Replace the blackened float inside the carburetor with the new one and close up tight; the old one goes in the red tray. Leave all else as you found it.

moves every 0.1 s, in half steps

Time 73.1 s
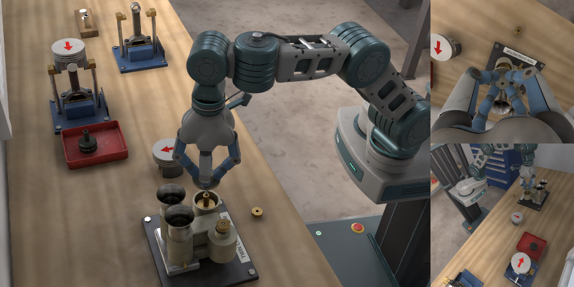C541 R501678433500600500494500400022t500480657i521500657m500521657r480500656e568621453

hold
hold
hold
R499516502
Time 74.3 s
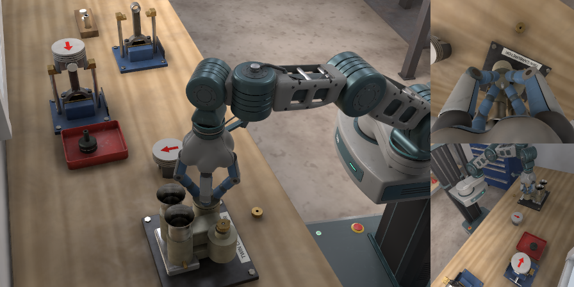C541 R502690432500600500494500400022t500479657i521500657m500521657r480500657e569634449

Rm499481490r514501493
Rm499481490r514501493
R500502500t500512494i482501491m498479489r515501493
Rt500515493i478501489m498476487r518501491
Rt500516492i476501487m498474485r521501489
Ri476501487m498474485r520501489e504500505
Ri476501487m498474485r520501489e506498513
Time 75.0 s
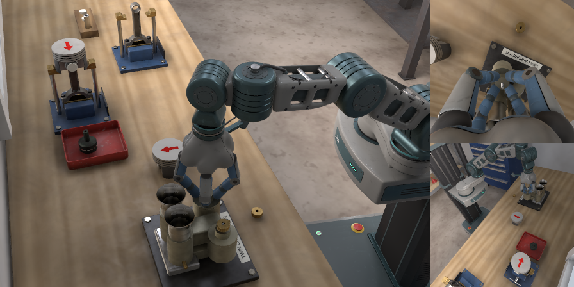C541 R502690432500600500494500400022t500480657i521500657m500520657r480500657e569634449

Ri476501487m498474485r520501489e509500515
Ri476501487m498474485r520501489
Rt500513494i481501490m498479489r516501492
R500500500t500505498i493500497m499492496r506500497
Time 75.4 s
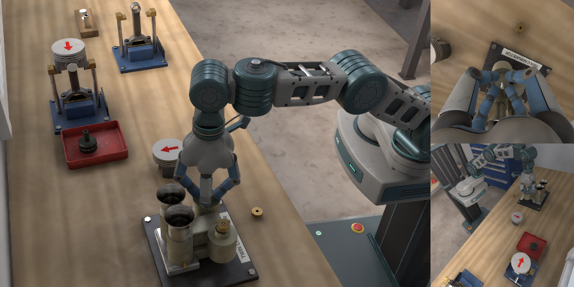C541 R502690432500600500494500400022t500479657i521500657m500520657r480500657e570634451

R500498500t500499500i501500500m500501500r499500500
Rt500497500i503500500m500503500r497500500
R500498500t500495500i504500500m500504500r495500500
Rt500492500i507500500m500508500r492500500e502494513
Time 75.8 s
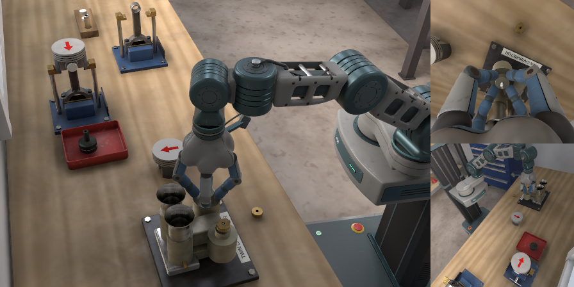C541 R502690432500600500494500400030t500475657i525500657m500524658r475500657e570634451

R499494502t500494500m500506500r494500500
R499468502t500497500i503500500e502466515
R503440502501496498500i501500500
R532444513500476500500
